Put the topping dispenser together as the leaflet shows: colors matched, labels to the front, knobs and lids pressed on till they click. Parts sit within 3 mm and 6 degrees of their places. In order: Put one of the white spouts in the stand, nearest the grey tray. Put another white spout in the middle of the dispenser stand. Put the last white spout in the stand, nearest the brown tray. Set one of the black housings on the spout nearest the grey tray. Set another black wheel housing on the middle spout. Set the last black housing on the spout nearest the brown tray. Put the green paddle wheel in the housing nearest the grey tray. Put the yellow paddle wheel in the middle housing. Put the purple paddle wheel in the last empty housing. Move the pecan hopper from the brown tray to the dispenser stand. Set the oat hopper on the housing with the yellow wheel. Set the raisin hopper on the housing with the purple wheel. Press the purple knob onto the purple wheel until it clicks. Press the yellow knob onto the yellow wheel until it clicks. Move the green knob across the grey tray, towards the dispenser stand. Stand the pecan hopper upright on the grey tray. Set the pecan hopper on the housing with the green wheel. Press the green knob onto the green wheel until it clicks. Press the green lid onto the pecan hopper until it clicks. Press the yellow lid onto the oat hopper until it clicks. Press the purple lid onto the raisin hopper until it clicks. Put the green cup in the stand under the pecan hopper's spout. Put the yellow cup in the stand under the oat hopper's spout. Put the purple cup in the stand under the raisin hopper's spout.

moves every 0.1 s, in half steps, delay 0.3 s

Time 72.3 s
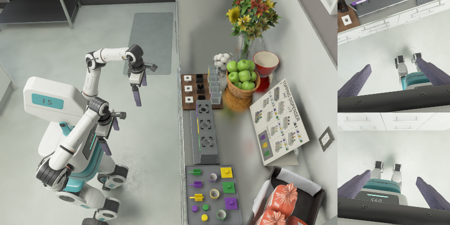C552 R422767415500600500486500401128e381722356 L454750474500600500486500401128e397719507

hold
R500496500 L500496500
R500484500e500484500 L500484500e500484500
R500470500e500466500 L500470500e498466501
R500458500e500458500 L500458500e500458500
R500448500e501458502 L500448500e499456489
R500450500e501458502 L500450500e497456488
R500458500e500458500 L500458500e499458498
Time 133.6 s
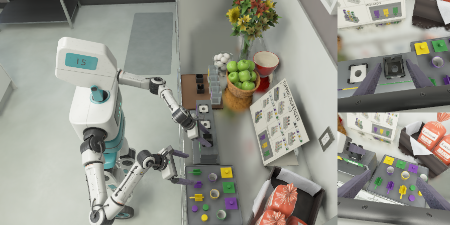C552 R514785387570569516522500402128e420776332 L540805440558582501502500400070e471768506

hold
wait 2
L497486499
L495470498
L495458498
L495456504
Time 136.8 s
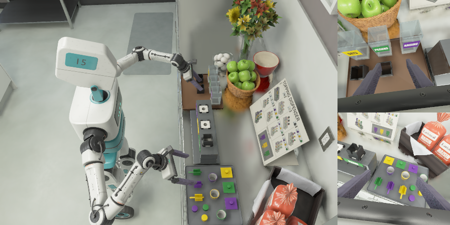C552 R514785387570569516522500403128e420776332 L537818554557582501501500400070e435781591

hold
hold
hold
L501512497
L504526498
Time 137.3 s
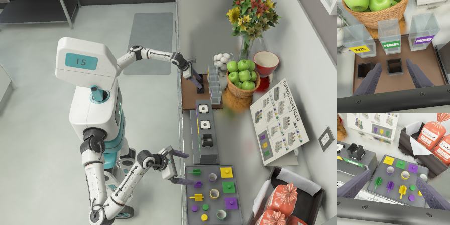C552 R514785387570569516522500402128e420776332 L537820560557582501501500400070e433781592

L508544498
L511554499e499510498
L509546500e501508497
L505528502
L502514499
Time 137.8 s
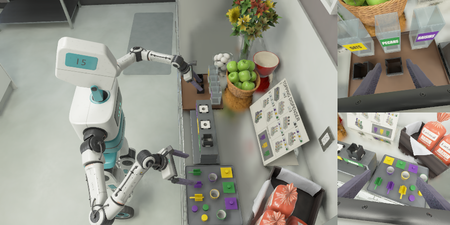C552 R514785387570569516522500402128e420777332 L539829559557582501501500400070e434783592

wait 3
L500500500500500500460
L500500500500500500460
L500500500500500500460
hold
L500500500500500500460
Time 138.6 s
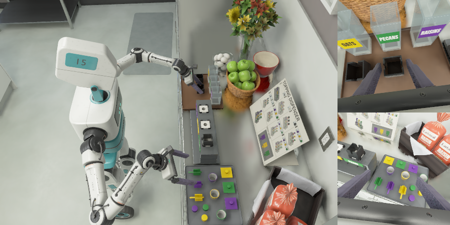C552 R514785387570569516522500402128e420777332 L540833559557582501501500400070e434784591

L500500500500500500460
L500500500500500500490
L501500502500500500490
L501500502500500500490
L500500500
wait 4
L501484497500504500500
L501468493500510500500
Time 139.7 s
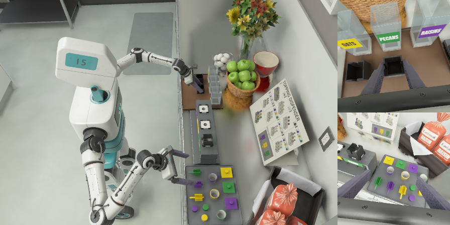C552 R514785387570569516522500402128e420777332 L540833559557582501501500400049e434784591

L501454479500520500500
L500446462500532500500
L500438447500538500500
L501434436500538500500
L502434428500538500500
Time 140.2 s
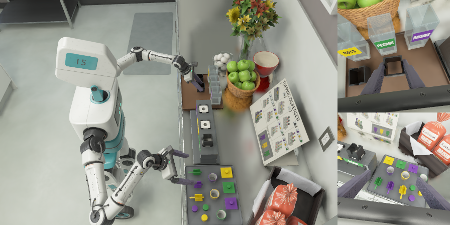C552 R514785387570569516522500402128e420777332 L540824555557582492486500401049e435782592

L501434422500540500500
L499438417500538500500
L499444412500538500500
L501456407498538501500
L500466401498538501500e547482458
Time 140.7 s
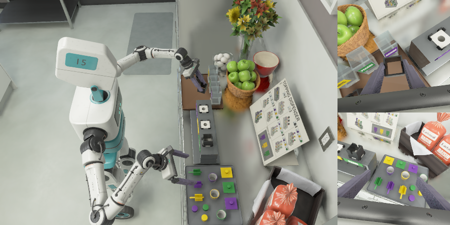C552 R514785387570569516522500402128e420777332 L540806535550582473451500413049e444777586

L499476399500538500500
L498484397499538498500
L498494397499538498500
L497498400500538500500
L498502402500538500500
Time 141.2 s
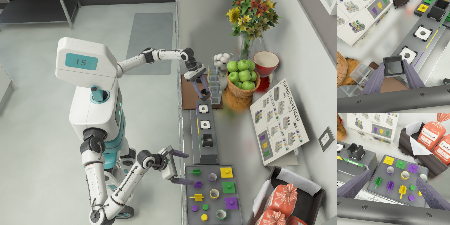C552 R514785387570569516522500402128e420777332 L540797507536582456423500436049e458774573

L497508404499538498500
L496510411499536498500
L498510419500536500500
L497512431500538500500
L496512444500536500500
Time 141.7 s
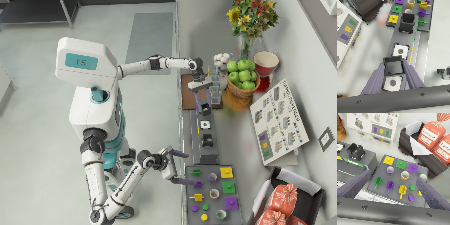C552 R514785387570569516522500402128e420777332 L539799481518582446405500468049e468773555

L497510464499528498500
L499510483501520497500
L500506496
L499502498500502500500
hold
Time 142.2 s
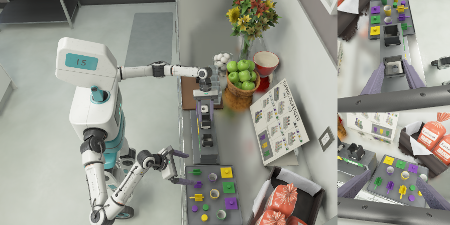C552 R514785387570569516522500402128e420777332 L538802468502582443400500498049e473769538

hold
hold
L501502502
L501504502
L501506502
L500510500
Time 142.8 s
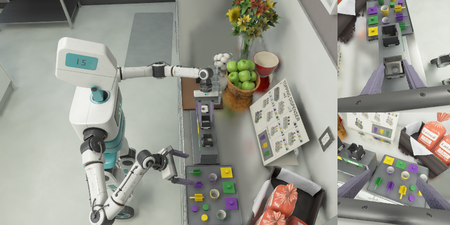C552 R514785387570569516522500402128e420777332 L538802468501582443400500499049e473769538

L500512500
L500510500
L500506500
hold
hold
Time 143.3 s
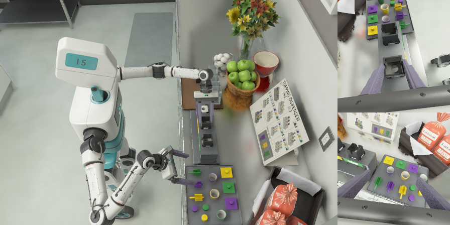C552 R514785387570569516522500402128e420777332 L538805468501582443400500498049e473771538

L500502500501500502521
hold
hold
L500500500
hold
hold
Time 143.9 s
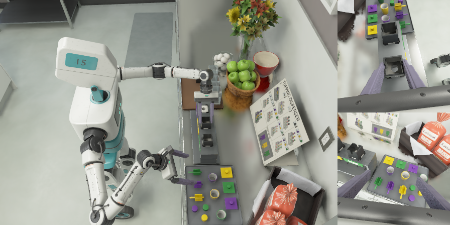C552 R514785387570569516522500402128e420777332 L538805468500582443400500498068e473771538

hold
L500488509500498500500
L501474522500492500500
L500470547499478498500e487498563
L495474571499468498500
L493484589498464501500
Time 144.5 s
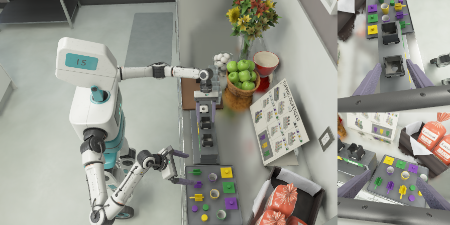C552 R514785387570569516522500402128e420777332 L538802470502582443400500496070e473770540

L495494597499462503500
L497504603499462503500
L497512607500462500500
L499518611500462500500
L501520612500462500500e444508570
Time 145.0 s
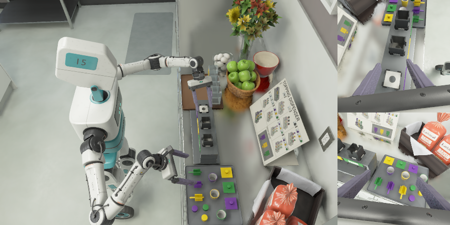C552 R514785387570569516522500403128e420777332 L537799494522582447407500462070e463774564

L501524612500464500500
L500526610500464500500
L500528610501462502500
L501528612501462502500
L501528612500462500500
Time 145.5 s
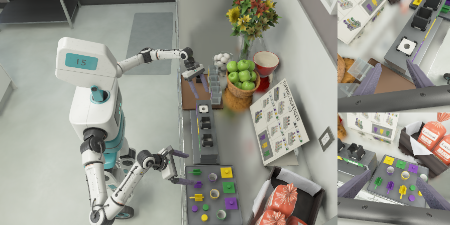C552 R514785387570569516522500403128e420777332 L537804525540582458427500432070e448778583

L501530612500462500500
L500532610500462500500
L502530609500462500500e455494526
L502528603500462500500e465488520
L501528597500462500500e472492515
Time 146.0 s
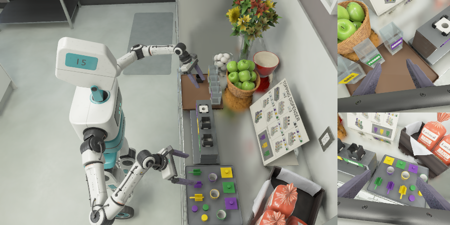C552 R514785387570569516522500403128e420777332 L537813556552582475457500410070e433779593

L500524586500460500500e478498510
L499522573500462500500
L499514549502472499500
L499510527503480501500
L501504511
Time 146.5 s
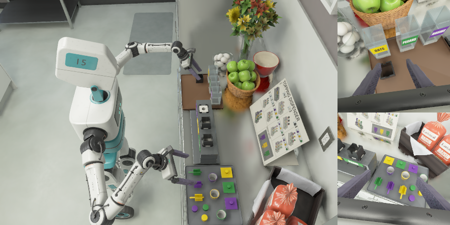C552 R514785387570569516522500402128e420777332 L538820581558582494492499400070e426777597

L501500502500496500500
hold
hold
L502512499
L502524499
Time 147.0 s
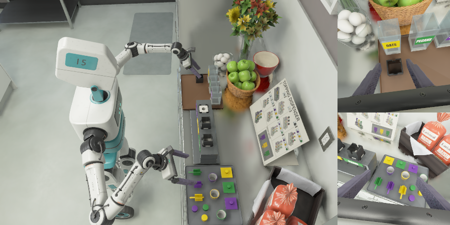C552 R514785387570569516522500402128e420777332 L538821584558582501502500400070e426777597

L506542499
L509552500501502502500
L509546500
L506530499
L502514499
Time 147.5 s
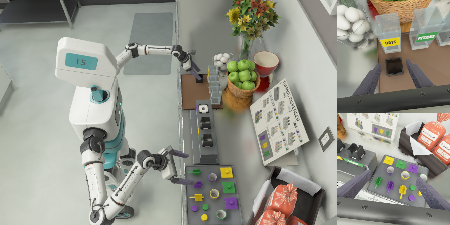C552 R514785387570569516522500402128e420777332 L539829584557582500501500400070e426780596

hold
hold
L500500500500500500460
L500500500500500500460
L500500500500500500460
L500500500500500500460
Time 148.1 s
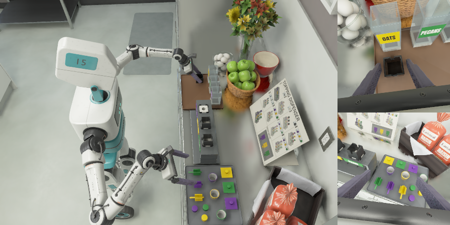C552 R514785387570569516522500402128e420777332 L540833584557582500501500400070e427781596

L500500500500500500490
L500500500500500500490
L500500500500500500490
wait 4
L501484488
L500468471
L501456440
L500450414
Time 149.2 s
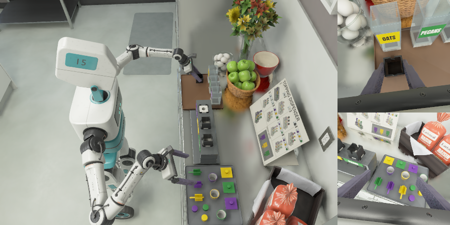C552 R514785387570569516522500402128e420777332 L539833584557582500501500400049e427781596

L501446402
L501448398
L500450401
L500450401500500500500e548490471
L499450399
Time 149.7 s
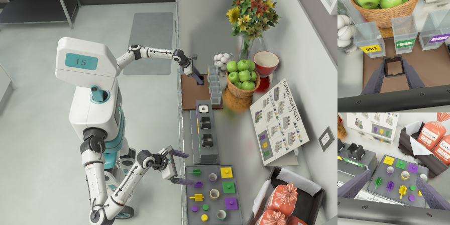C552 R514785387570569516522500402128e420777332 L540820564557582501501500400049e435780592

L501452398
L501454398
L501456398
L499464394
L500476392
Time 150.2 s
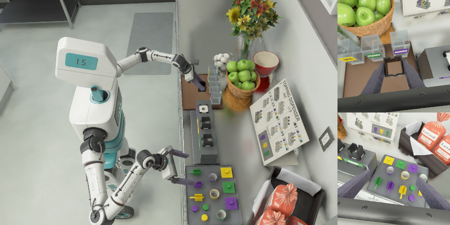C552 R514785387570569516522500402128e420777332 L540806536557582501501500400049e451778580

L500492390499500498500e548490432
L499506394e541492432
L499512423
L499512454
L500508480
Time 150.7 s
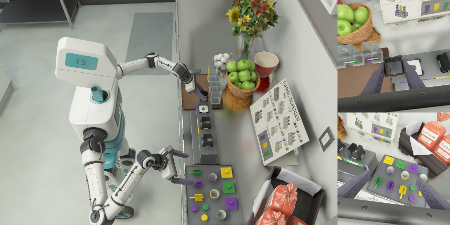C552 R514785387570569516522500402128e420777332 L540800506557582501502500400049e465775562

hold
L500500500
hold
hold
L498502501501500502500
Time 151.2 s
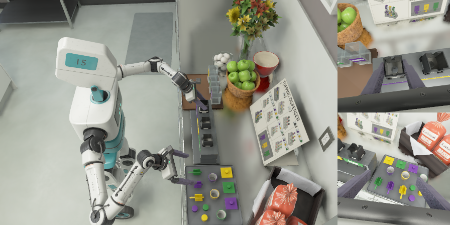C552 R514785387570569516522500402128e420777332 L539802498558582501501500400049e467776558

L498504501
L500508500
L500510500
L500512500
L500510500
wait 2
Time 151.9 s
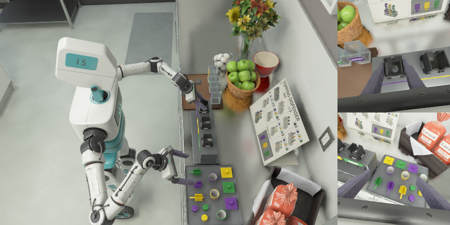C552 R514785387570569516522500402128e420777332 L539804498557582501501500400049e466777558

L500502500500500500521
hold
hold
hold
hold
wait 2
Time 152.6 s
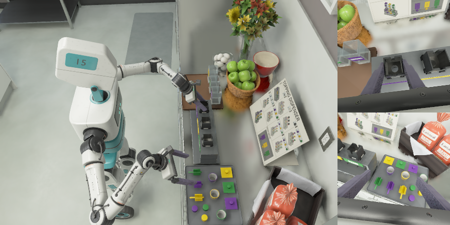C552 R514785387570569516522500402128e420777332 L539805498557582501501500400059e466777558

hold
R500518509500504504460 L495484498500500500515
R498538519499506507460 L488466499500502500500
R495564533500510509460 L481450502498504496500
R492586544499512512500 L472444511499506494500
R491598551497514512460 L463450535498508492500
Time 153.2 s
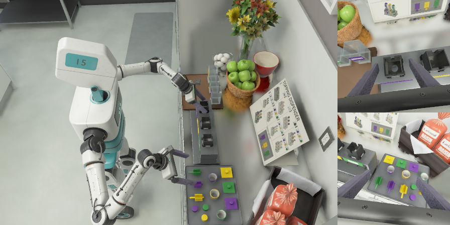C552 R514789389569571514520500402128e422779333 L538801497557582501501500400085e467776558

R491598551497514512460 L460458561498508492500
R491594551500514513460 L457470582499508494500
R491588546500512513473 L457478593499508494500e431498589
R495566531498510510500 L458486599499508494500e415498592
R495538518499508507500 L459490601499508494500
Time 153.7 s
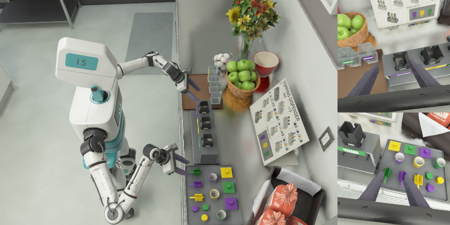C552 R511814402561579505507501400037e433793342 L528789510563578495494499400085e458774572

R497516508 L461492602501508493500
L463494601501508493500
L466496593499508494500
R500500500 L470496582499508494500
L479498558499506494500
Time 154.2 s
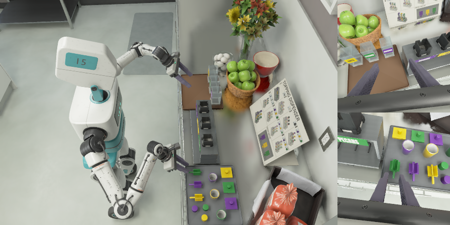C552 R510824407557582501501500400029e437798347 L517786537568573490486500401085e430773596

L487498535
L496500515
L500500504500500500500
hold
hold
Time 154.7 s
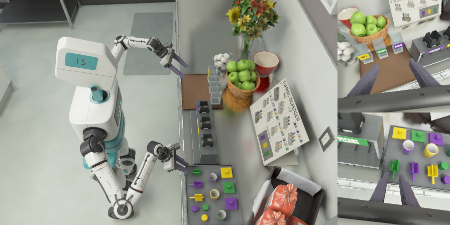C552 R510824407557582501501500400029e437798347 L512785551570570486481500402085e410767603

R502510499
R505524497
R512542497
R515554500
R513546500
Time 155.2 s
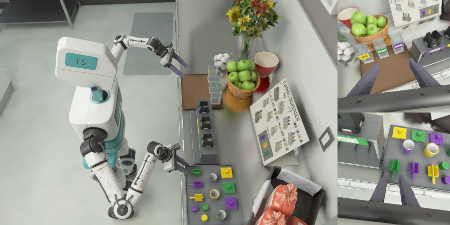C552 R511827407557582501501500400029e436799347 L512785551570570486481500402085e410767603

R509530500
R504514500
hold
hold
R498500501499500498470
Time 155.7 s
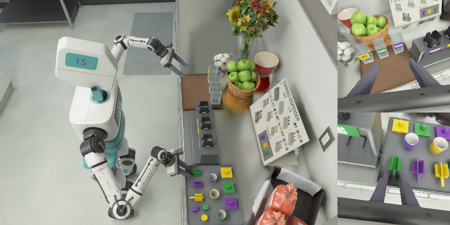C552 R514837407557582501501500400029e434802347 L512785551570570486481500402085e410767603

hold
R500500500
hold
hold
hold
hold
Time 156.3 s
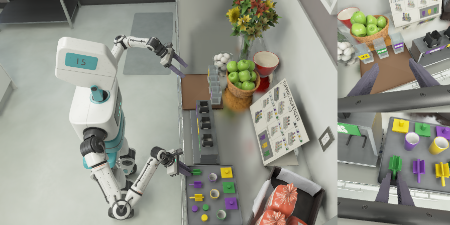C552 R514837407558582501501500400006e433802347 L512785551570570486481500402085e410767603

hold
R502482499
R503462501
R511436504
R519412507
R524400513
R528398522
